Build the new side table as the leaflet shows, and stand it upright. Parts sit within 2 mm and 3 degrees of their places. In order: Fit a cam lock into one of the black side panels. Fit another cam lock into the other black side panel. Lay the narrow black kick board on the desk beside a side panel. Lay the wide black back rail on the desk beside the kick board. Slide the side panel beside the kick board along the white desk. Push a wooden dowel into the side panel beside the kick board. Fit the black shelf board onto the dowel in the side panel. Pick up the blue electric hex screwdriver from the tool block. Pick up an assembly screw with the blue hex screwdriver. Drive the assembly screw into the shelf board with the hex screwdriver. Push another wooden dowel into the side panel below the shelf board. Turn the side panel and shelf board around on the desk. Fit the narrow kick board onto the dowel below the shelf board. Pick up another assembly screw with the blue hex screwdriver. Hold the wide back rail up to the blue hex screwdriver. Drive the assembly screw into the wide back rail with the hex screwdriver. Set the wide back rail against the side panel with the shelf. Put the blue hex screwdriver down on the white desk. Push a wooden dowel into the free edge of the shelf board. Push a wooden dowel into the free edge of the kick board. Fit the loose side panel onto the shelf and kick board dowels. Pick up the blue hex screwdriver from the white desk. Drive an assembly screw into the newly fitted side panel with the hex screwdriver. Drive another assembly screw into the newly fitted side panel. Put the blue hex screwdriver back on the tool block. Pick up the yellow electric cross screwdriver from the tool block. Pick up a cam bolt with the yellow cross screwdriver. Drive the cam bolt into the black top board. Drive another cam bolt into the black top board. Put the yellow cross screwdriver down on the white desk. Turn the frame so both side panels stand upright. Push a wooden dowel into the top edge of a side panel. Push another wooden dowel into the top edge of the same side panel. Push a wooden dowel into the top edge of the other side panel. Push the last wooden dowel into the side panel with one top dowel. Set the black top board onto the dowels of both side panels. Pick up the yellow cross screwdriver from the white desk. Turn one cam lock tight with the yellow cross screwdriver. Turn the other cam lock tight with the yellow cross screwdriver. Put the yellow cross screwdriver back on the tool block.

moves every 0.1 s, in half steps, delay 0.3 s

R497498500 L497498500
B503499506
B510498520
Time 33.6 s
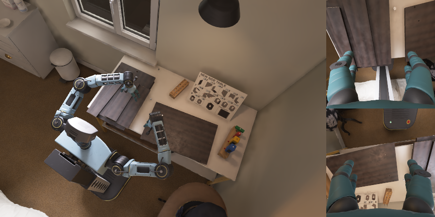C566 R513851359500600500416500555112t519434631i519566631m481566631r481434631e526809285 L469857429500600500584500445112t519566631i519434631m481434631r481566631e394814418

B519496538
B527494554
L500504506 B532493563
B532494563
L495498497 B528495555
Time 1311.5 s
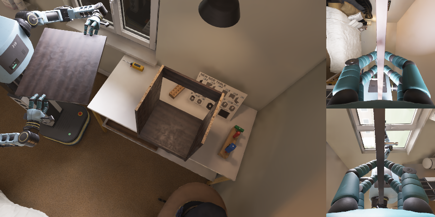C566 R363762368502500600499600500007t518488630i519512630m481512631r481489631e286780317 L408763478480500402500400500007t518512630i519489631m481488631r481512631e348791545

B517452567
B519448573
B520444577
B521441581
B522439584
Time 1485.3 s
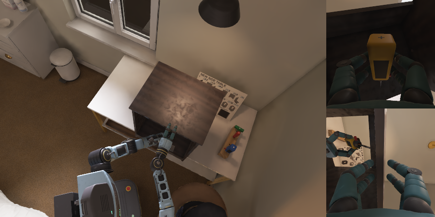C566 R536784339538510592504400509028t519478631i519522631m481522631r481478631e525778212 L542824383502415553402508517034t518526630i519475630m481475630r481526631e472849326

L500482472521468525500
L500482472521466525500
L498484473522466523500
L497484471522466523500
L497484471524466522500
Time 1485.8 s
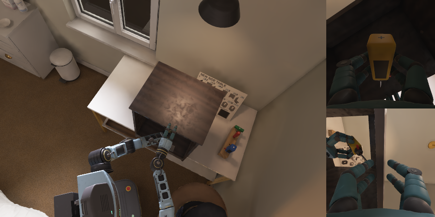C566 R536784339538510592504400509028t519478631i519522631m481522631r481478631e525778212 L543821379508410544401488493034t518526630i519475630m481475630r481526631e469850327

L498484473524466522500e483498517
L499482477522466523500e481496524
L503476485522464523500e480492530
L504472489519464523500e482492525
L505470493519464523500e484494521
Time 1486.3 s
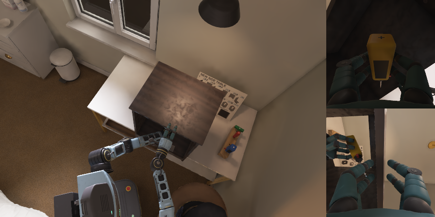C566 R536784339538510592504400509028t519478631i519522631m481522631r481478631e525778212 L543819373514406532409475466034t518526630i519475630m481475630r481526631e465852328

L506464498519464523500
L512452511518464524500
L518436524515464524500t500460477i500553458m500553459
L521424535512466524500
L521422537511468525500
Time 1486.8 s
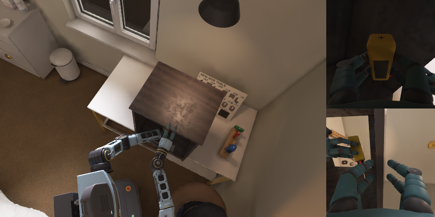C566 R536784339538510592504400509028t519478631i519522631m481522631r481478631e525778212 L545814371523406524426467441034t518525630i519475630m481475630r481526631e461851333

L517432533508472522500e494478531
L513444525507478518500e496480527
L507464515503486510500e500486518
hold
hold
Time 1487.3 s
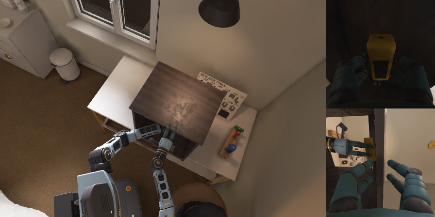C566 R536784339538510592504400509028t519478631i519522631m481522631r481478631e525778212 L549801378534408522449463422034t519526630i519475630m481475630r481526631e459848338

hold
hold
hold
hold
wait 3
L505490493499498498500
